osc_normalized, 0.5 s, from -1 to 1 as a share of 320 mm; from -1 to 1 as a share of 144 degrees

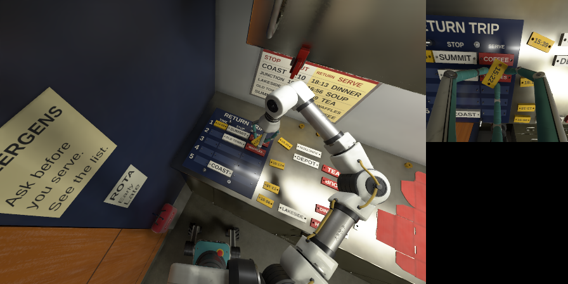R 616 -183 71, -1 0 -100, -74 -67 1, 40, tips 0 -29 199, 21 13 199, -21 13 198. Base. Camera 216 -2 819, 45 5 -89, 10 -99 -1

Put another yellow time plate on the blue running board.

[0.091, 0.303, 0.000, 0.000, 0.001, 0.372, 0.72, 0.000, 0.000, 0.000, -0.011, 0.008, -0.003, 0.008, 0.003, 0.000, 0.000, 0.000, 0.000]
